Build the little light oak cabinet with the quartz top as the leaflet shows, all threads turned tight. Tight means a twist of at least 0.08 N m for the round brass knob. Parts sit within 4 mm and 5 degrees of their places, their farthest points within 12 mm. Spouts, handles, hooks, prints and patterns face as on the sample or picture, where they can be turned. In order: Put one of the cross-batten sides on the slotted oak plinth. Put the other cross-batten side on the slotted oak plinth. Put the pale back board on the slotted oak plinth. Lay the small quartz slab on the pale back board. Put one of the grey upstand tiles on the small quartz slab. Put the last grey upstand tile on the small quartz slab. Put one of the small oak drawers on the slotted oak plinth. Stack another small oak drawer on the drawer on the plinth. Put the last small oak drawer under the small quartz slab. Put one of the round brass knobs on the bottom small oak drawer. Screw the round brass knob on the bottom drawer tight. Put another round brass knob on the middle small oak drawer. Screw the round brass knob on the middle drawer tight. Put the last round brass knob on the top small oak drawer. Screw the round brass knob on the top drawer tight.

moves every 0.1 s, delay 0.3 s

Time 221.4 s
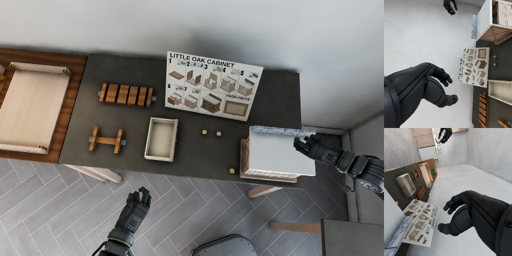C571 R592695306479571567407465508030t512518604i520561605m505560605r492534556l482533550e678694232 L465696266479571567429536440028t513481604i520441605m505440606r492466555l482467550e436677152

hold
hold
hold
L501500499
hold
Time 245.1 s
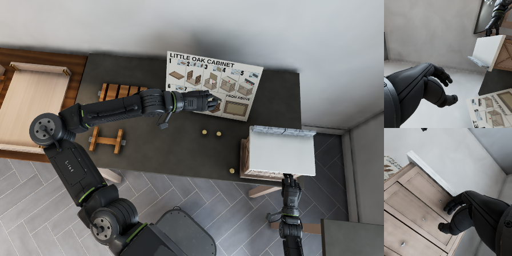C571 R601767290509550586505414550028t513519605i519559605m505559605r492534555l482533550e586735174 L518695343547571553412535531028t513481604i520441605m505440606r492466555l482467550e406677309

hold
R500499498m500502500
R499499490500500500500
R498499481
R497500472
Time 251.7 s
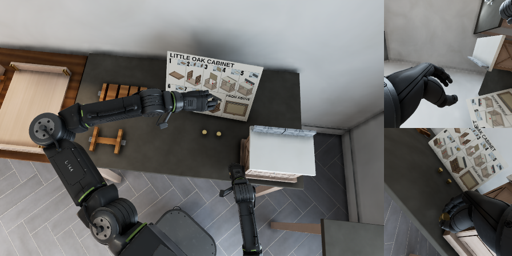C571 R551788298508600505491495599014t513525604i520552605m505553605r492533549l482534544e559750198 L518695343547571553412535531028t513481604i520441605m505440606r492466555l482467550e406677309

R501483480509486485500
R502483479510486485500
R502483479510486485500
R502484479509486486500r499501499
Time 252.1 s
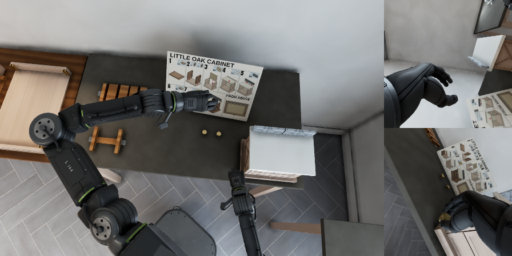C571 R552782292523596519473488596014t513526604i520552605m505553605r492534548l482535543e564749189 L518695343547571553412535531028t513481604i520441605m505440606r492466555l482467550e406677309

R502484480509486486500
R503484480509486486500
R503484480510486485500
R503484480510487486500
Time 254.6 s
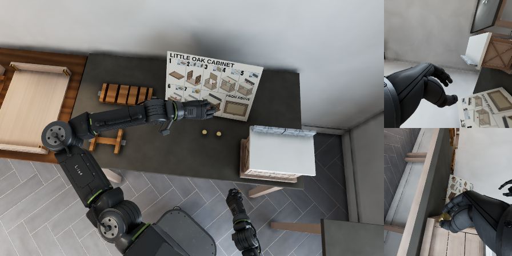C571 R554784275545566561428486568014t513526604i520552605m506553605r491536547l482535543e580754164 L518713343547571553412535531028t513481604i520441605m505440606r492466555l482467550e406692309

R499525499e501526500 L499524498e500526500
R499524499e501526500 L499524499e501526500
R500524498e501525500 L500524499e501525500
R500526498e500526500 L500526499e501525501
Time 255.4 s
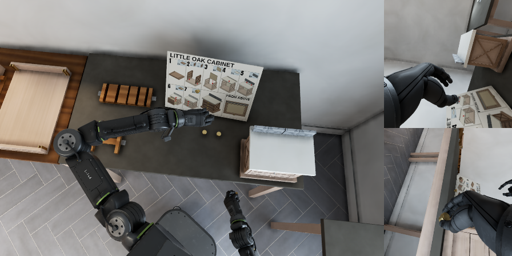C571 R554801275545566561428486568014t513526604i520552605m506553605r491536547l482535543e580772164 L518731343547571553412535531028t513481604i520441605m505440606r492466555l482467550e406710309

R500522499e502525501 L500522499e501525501
R500517499e503523501 L500517499e501523501
R500510499t500512496m499490495e502515501 L500510498e501515500
hold
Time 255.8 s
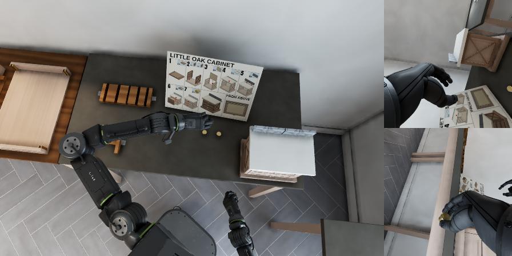C571 R554810275545566561428486568014t513526604i520552605m506553605r491536547l482535543e580780164 L518740343547571553412535531028t513481604i520441605m505440606r492466555l482467550e406719309

R500501499
hold
hold
hold
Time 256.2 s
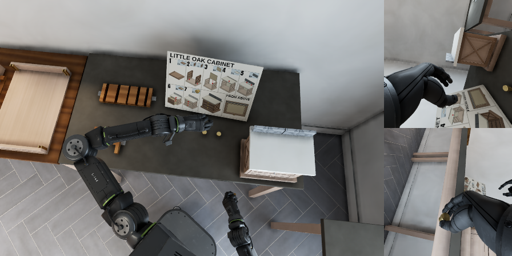C571 R554814275545566561428486568014t513525604i520552605m505552605r491536547l482535543e580786165 L518743343547571553412535531028t513481604i520441605m505440606r492466555l482467550e406725309

R501500498502497497500
R502499497504494494500
R506499497507490490500
R509498498509488488500
R513497498510487486500
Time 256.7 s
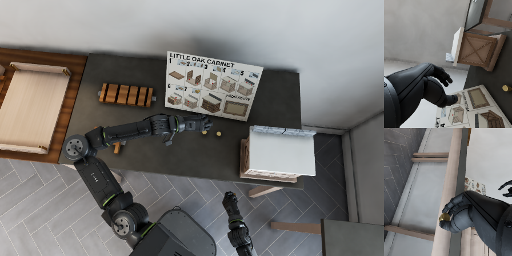C571 R555814275545565562427487567014t513525604i520552605m505552605r491536547l482535543e580786164 L518743343547571553412535531028t513481604i520441605m505440606r492466555l482467550e406725309

R516496499510486485500
R520493499510486484500
R524491500510485484500
R528488500510486485500
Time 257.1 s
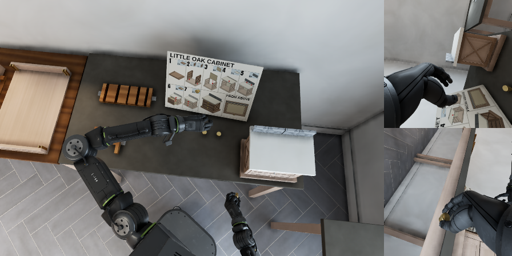C571 R557813275544553572418491557014t513525604i520552605m505552605r491536547l482535543e584782162 L518743342547571553412535531028t513481604i520441605m505440606r492466555l482467550e406725309

R531485501510486485500
R533482502510486485500
R536479504510485484500
R538476506510485484500
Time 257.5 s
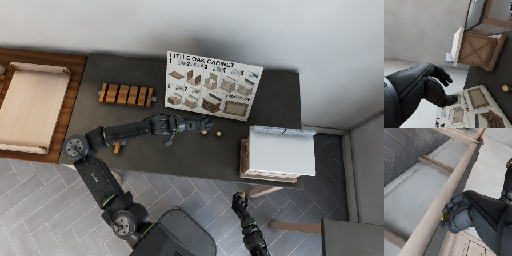C571 R566809276538534586408503539014t513525604i520552605m505552605r491536547l482535543e591774161 L518743343547571553412535531028t513481604i520441605m505440606r492466555l482467550e406725309

R539474509510486485500
R539473514510486485500
R538472518509487485500
R533474520508488487500
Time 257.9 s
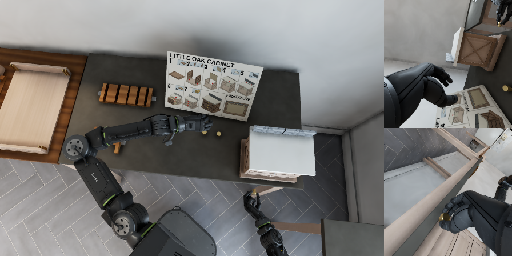C571 R578801278526516595404517524014t513525604i520552605m505552605r491536547l482535543e599761163 L518743342547571553412535531028t513481604i520441605m505440606r492466555l482467550e406725309

R525479518506491490500
R515487512504495494500
R506493505502498497500
hold
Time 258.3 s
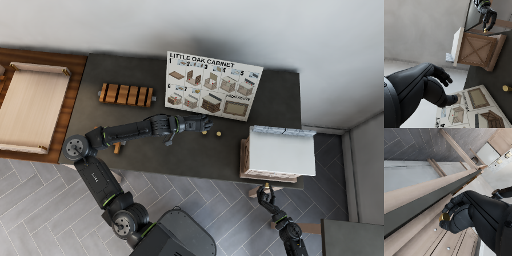C571 R590792284513503599406531511014t513525604i520552605m505552605r491536547l482535543e604753169 L518743342547571553412535531028t513481604i520441605m505440606r492466555l482467550e406725309

hold
hold
R500500504
R500500509
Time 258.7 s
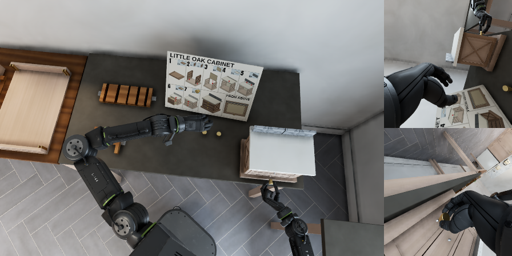C571 R593789286510500600406534509014t513525604i520552605m505552605r491536547l482535543e605751172 L518743342547571553412535531028t513481604i520441605m505440606r492466555l482467550e406725309

R500500511
R500499510
R500499507
R500499506
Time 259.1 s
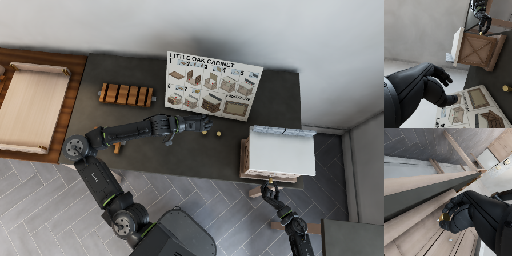C571 R593789288510500600406534509014t513525604i520552605m505552605r491536547l482535543e605752173 L518743342547571553412535531028t513481604i520441605m505440606r492466555l482467550e406725309

hold
hold
hold
hold
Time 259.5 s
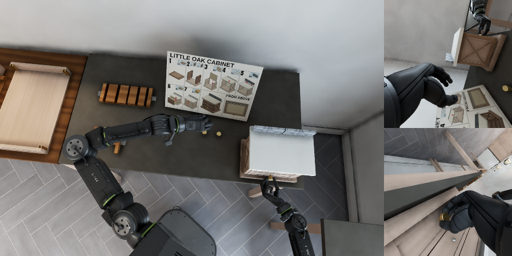C571 R593789291510500600406534509014t513525604i520552605m505552604r491536547l482535543e605752176 L518743342547571553412535531028t513481604i520441605m505440606r492466555l482467550e406725309

R500499501501500507500
R500499501502500517500
R500499501503500531500
R500499501504500542500
R500499501505500549500
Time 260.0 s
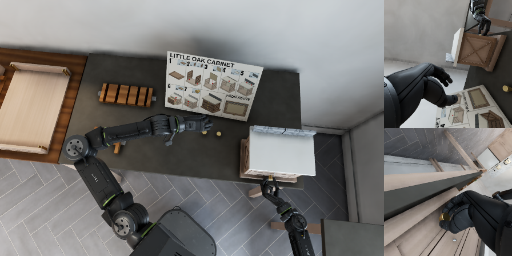C571 R593789291510500600406533509014t513525604i520552605m505552604r491536547l482535543e605752177 L518743342547571553412535531028t513481604i520441605m505440606r492466555l482467550e406725309

R500499501506500552500
R500499501506500553500e484531511
R500499501506500553500
R500499501506501553500
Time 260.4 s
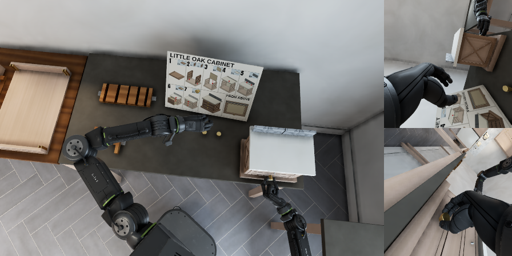C571 R593789291509501600401490509014t513525604i520551605m505552604r491536547l482535543e602761178 L518743342547571553412535531028t513481604i520441605m505440606r492466555l482467550e406725309

R500499501506501553500
R500499501506501553500
R500499501506500553500
R500499501506500553500e479524502
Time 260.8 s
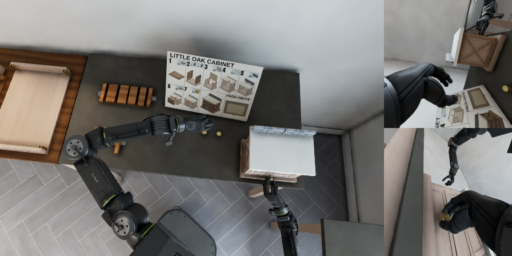C571 R593789291509500600425434507014t513525604i520551605m505552604r491536547l482535543e596771181 L518743342547571553412535531028t513481604i520441605m505440606r492466555l482467550e406725309

R500500501505500554500
R500500501505500554500
R500500501505500553500
R500500501505500553500
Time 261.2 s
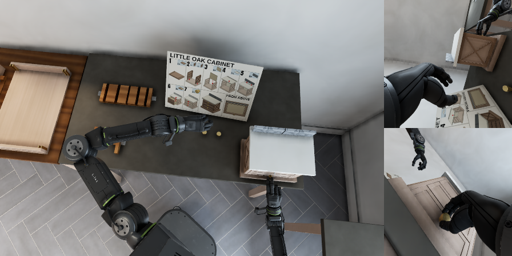C571 R593789291509500600478402502014t512524604i520551605m505551604r491536547l482535543e589780181 L518743342547571553412535531028t513481604i520441605m505440606r492466555l482467550e406725309

R500500501505500551500e478518495
R500500500504500544500
R500500501503501533500
R499500501502501520500
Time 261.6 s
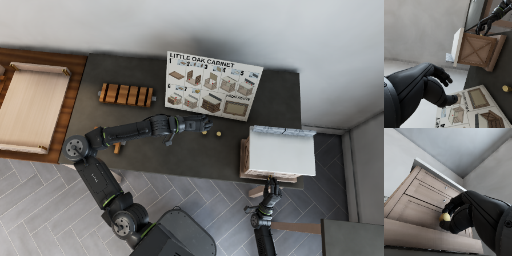C571 R593789291509500600540408496014t512524604i520551605m505552604r491536547l482535543e581787179 L518743342547571553412535531028t513481604i520441605m505440606r492466555l482467550e406725309

hold
hold
hold
Rt501510498i499497499m500494498
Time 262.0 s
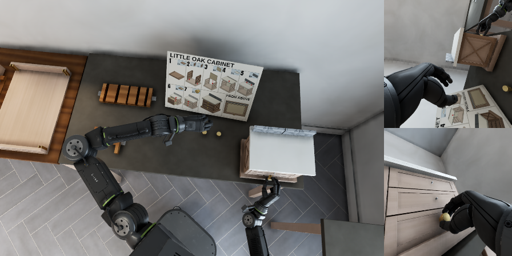C571 R593789291510500600575434493014t512524604i520551605m505552604r491536547l482535543e576792178 L518743342547571553412535531028t513481604i520441605m505440606r492466555l482467550e406725309

R500500501500499500500t500503499i500499499m500498499
Rt500499500i500501500m500501500
Rt500499500i500501500m500501500
R499500500t500498500i500502500m500502500
Rt500498500i500502500m500502500
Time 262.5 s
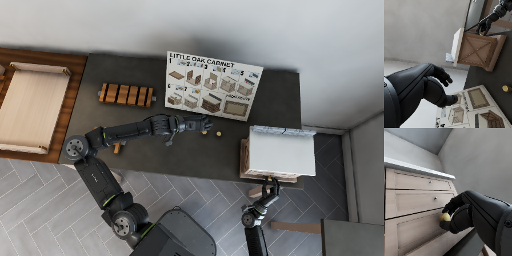C571 R593789291510499600576436492015t512524604i520552605m505552604r491536547l482535543e575792178 L518743342547571553412535531028t513481604i520441605m505440606r492466555l482467550e406725309

Rt500496500i500505500m500504500r500499501l500500501
Ri500506500m500505500r500498503l500499503
Rr500499505
Ri500502500l501499504
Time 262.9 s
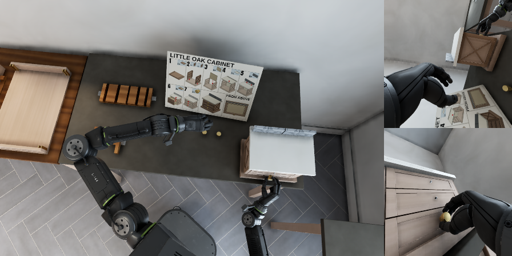C571 R593789292509500600576436493020t512522604i520554605m505555605r491536547l482535543e576792178 L518743343547571553412535531028t513481604i520441605m505440606r492466555l482467550e406725309

Rt501500500r500500502l500500503
Rr500500502
R500498498499500500500
R498495497496495500500r500500502l501500501
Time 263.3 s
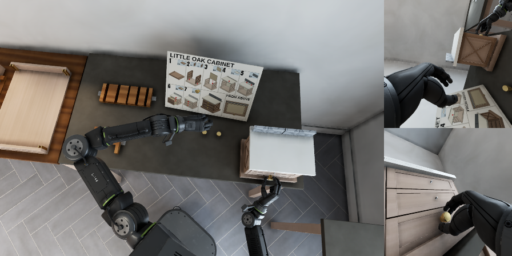C571 R593789292509500600576436493028t512519604i520560605m505560605r491534551l482534546e576792178 L518743343547571553412535531028t513481604i520441605m505440606r492466555l482467550e406725309

R495491496492490500500
R488490496488486497500r500500502
R484493497487486494500l500499501
R492505497490490490500
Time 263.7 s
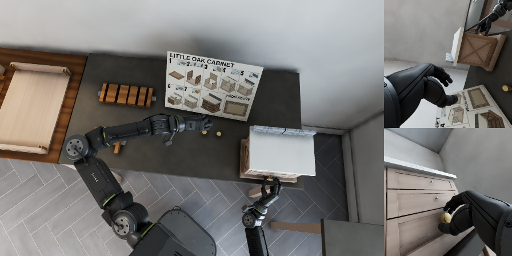C571 R592789292506502600576436497028t513519604i520560605m505560605r491534553l482534549e576792177 L518743343547571553412535531028t513481604i520441605m505440606r492466555l482467550e406725309

R505517497494495489500
R519525497497498488500
R524526497498499489500m499496500
R521511499498500489500i499499500m499491499 L501500500
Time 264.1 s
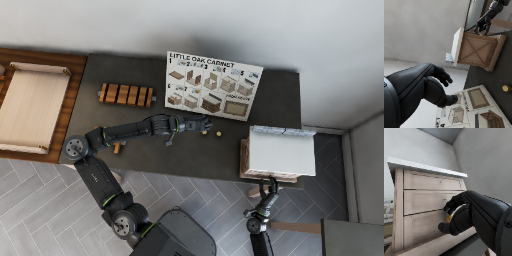C571 R588787291494515599572432515028t513519604i520559605m505560605r491534555l482533549e581787171 L518743342547571553412535531028t513481604i520441605m505440606r492466555l482467550e406725309

R511494500498500490500i497492500e510490500
R492478501499500492500i498492499m500499500
R475474500500500494500i500498500
R470483500m500501500
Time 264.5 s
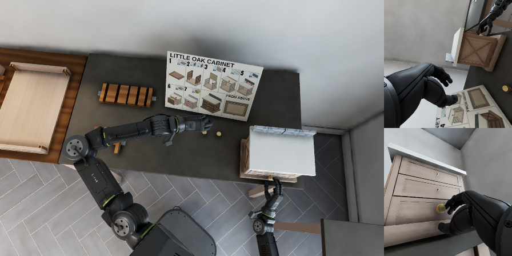C571 R595794290495519598560422518029t513519604i520563605m505559605r491534555l482533550e584785172 L518744343547571553412535531028t513481604i520441605m505440606r492466555l482467550e406725310

R477496500
R495509500i500501500
R512518499
R524522497
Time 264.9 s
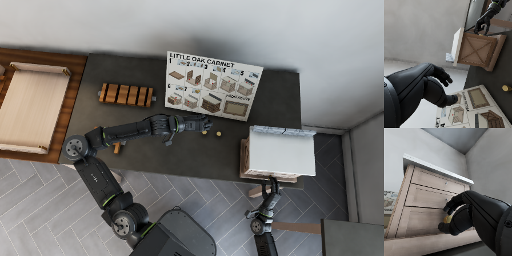C571 R588787290496520598555418519027t513519604i520559605m505559605r491534555l482533550e584784171 L518743342547571553412535531028t513481604i520441605m505440606r492466555l482467550e406725309

R528522496m499498500
R523510499m497491499
R512495501i498492499m499492499
R491479502i498490499m500498500
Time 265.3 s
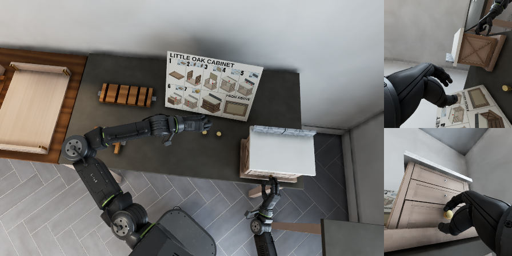C571 R591792290496518598554418517033t513519604i521563606m507568606r491534555l482533550e584784172 L517743342547571553412536531028t513481604i520441605m505440606r492466555l482467550e406725309

R474474501e496503495
R469483500i500499500m500501500
R477496500i500501500m500501500
R496510500
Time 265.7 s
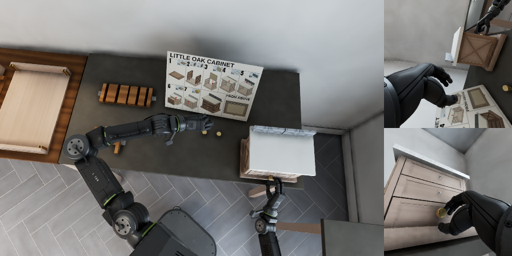C571 R594790291496520598555419519027t513519604i520559605m505558605r491534555l482533550e586783172 L518744343547571552412535531028t513481604i520441605m505440606r492466555l482467550e406725309

R512518499
R524522497
R528522496
R523510498m497490499
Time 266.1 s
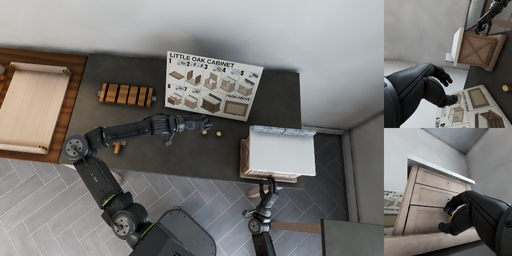C571 R587788291496520598555419518027t513519604i520559605m505559605r491534555l482533550e583785172 L518743343547571553412535531028t513481604i520441605m505440606r492466555l482467550e406725309

R512495500i498493500m499492499
R492479502i499490500m500498500
R474474501i500496500m500501500
R469483500i500499500e493506498
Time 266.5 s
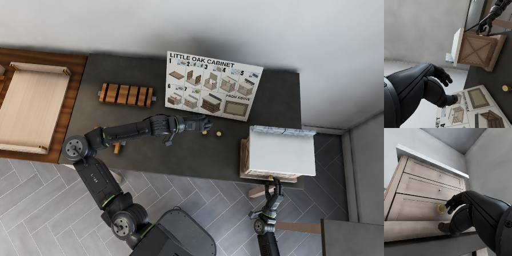C571 R596794290496519598555418518030t513519604i520564605m505560605r491534555l482533550e585784173 L518743342547571553412535531028t513481604i520441605m505440606r492466555l482467550e406725310

R476496500500500500500i500501500m500501500
R495510500
R512519499
R524522497
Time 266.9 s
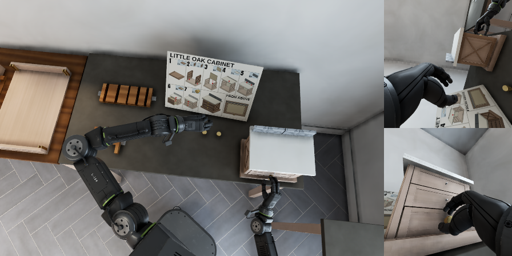C571 R588787291496520598555418519027t513519604i520558605m505560605r491534555l482533550e584785171 L518743342547571553412535531028t513481604i520441605m505440606r492466555l482467550e406725309

R529522496
R524510499m498490499
R512495500m499491498
R491480502i498490499m500498500
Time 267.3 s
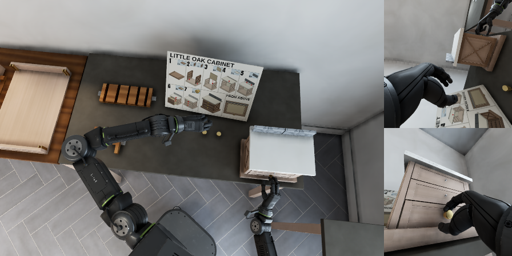C571 R591792290496519598554418518033t513519604i521562606m507568606r491534555l482533550e584784172 L517743342547571553412536531028t513481604i520441605m505440606r492466555l482467550e406725309

R474474501m500501500
R469482500i500499499
R477495500i500501500
R495510500
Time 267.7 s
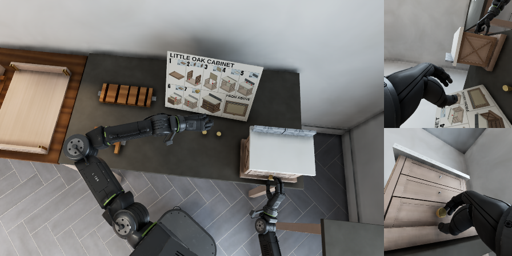C571 R594790291496520598555419519027t513519604i520559606m505558605r491534555l482533550e586783172 L519744343547571552412535531028t513481604i520441605m505440606r492466555l482467550e406725309

R512519499
R524522497
R529522496
R523510498m498490499e510492503
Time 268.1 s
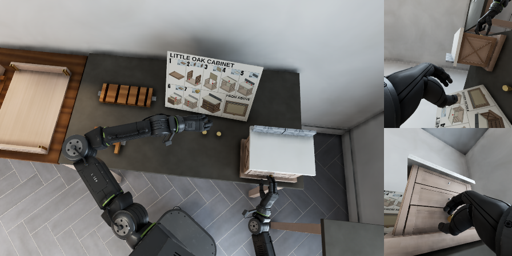C571 R587788291496520598555419519027t513519604i520559605m505560605r491534555l482533550e583786171 L518743343547571553412535531028t513481604i520441605m505440606r492466555l482467550e406725309

R512494500i498492499m499491499
R491480502i498490499m500498500
R475474501
R475481499i500499500m500502500
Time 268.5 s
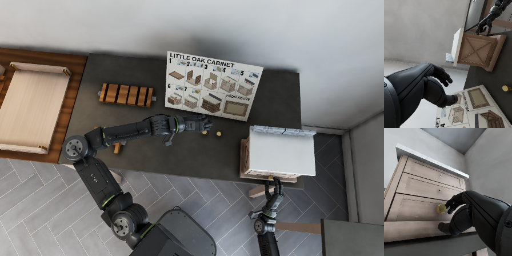C571 R596794290496519598555418518030t513519604i520564606m505560605r491534555l482533550e585784173 L518743342547571553412535531028t513481604i520441605m505440606r492466555l482467550e406725310

R485490499i501501500
hold
hold
hold
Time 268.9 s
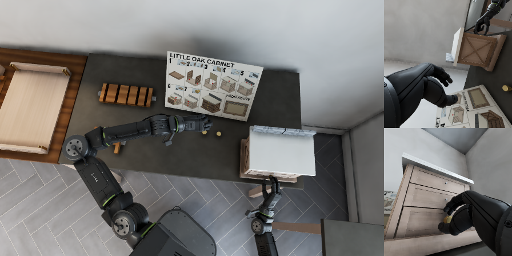C571 R589787291496520598555419519027t513519604i519558605m505559605r491534555l482533550e584784171 L518743342547571553412535531028t513481604i520441605m505440606r492466555l482467550e406725309

R494501499
R491505499
R499512499
R512519498
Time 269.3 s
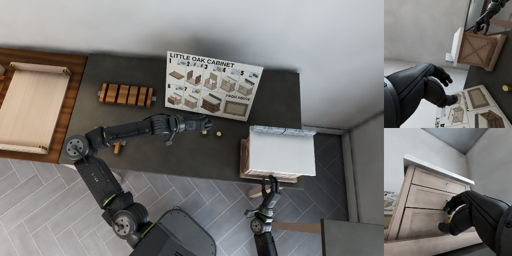C571 R589787291496520598555419519027t513519604i520559605m505560605r491534555l482533550e584785171 L518743343547571553412535531028t513481604i520441605m505440606r492466555l482467550e406725309

R524522497
R528522497
R523510499m498490499
R512495500i497493499m499492498
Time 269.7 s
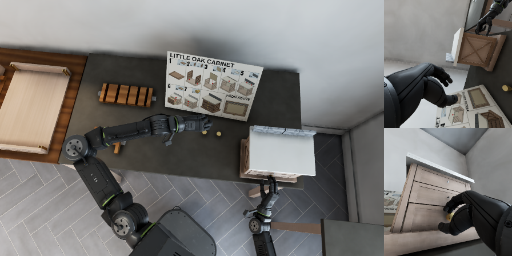C571 R588789291496519598555418518029t513519604i520559605m506562605r491534555l482533550e583785172 L518743343547571553412535531028t513481604i520441605m505440606r492466555l482467550e406725309

R491480501i497490499m500498500
R474474501i498494499e496503495
R469482500i499498500
R477495501i500501500m500501500
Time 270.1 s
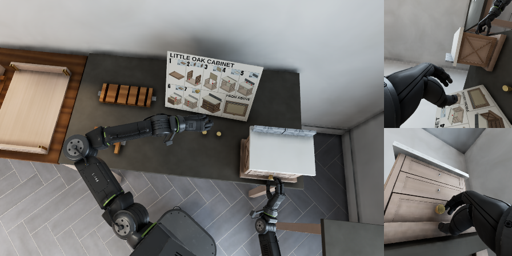C571 R596793291496520598555419519028t513519604i520561605m505559605r491534555l482533550e585784173 L519744343547571552412535531028t513481604i520441605m505440606r492466555l482467550e406725310

R495510500i501502501
R512519499
R524522497
R528522496
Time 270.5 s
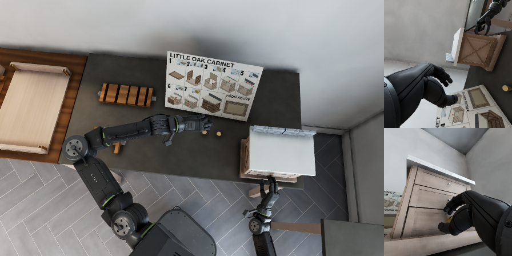C571 R588787291496520598555419519027t513519604i519558605m505559605r491534555l482533550e583785171 L518743342547571553412535531028t513481604i520441605m505440606r492466555l482467550e406725309

R523510498m498490499
R512495500m499491498
R492480502i497489498m500498499
R474474501
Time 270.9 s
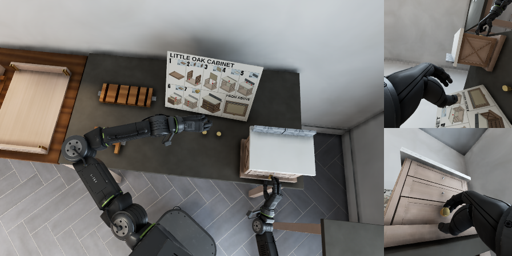C571 R593792290496519598554418518034t513519604i523566606m506566606r491534555l482533550e584784173 L517743342547571553412536531028t513481604i520441605m505440606r492466555l482467550e406725309

R469483500i500498499
R477495500i501501500m500501501
R495510500i501502501
R512518499
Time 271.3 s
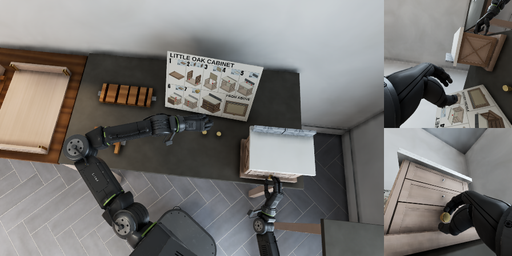C571 R591788291496520598555419519026t513519604i519557605m505559605r491534555l482533550e585784172 L518743343547571553412535531028t513481604i520441605m505440606r492466555l482467550e406725309

R524522497
R529522496e510491506
R523510498m498490498
R512495500m499491498
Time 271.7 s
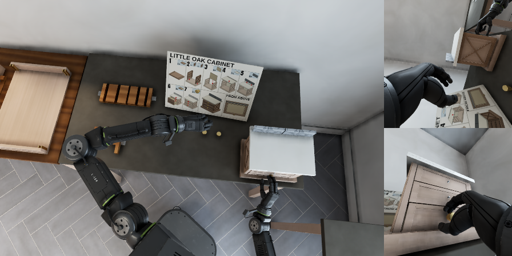C571 R589790291496519598554418518030t513519604i520559605m507565606r491534555l482533550e583786172 L518743342547571553412535531028t513481604i520441605m505440606r492466555l482467550e406725309

R491480502i498490498m500498499
R474475501m500501500
R469483500i499498500
R477495500i500501500
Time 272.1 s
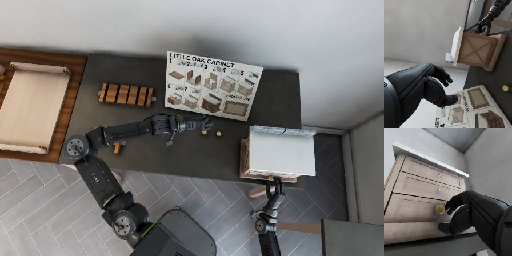C571 R596793291496520598555419519027t513519604i520561606m505558605r491534555l482533550e585783173 L519744343547571552412535531028t513481604i520441605m505440606r492466555l482467550e406725309

R496510500i500502501
R512518499
R524522497
R528522496
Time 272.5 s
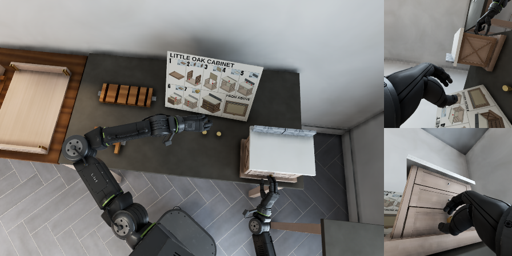C571 R587788291496520598555419519027t513519604i520558605m505559605r491534555l482533550e583786171 L518743342547571553412535531028t513481604i520441605m505440606r492466555l482467550e406725309

R523510498m498490499
R512495500i497492499m499491499
R492480501i498489499m500498500e502498495
R475474501m500501500
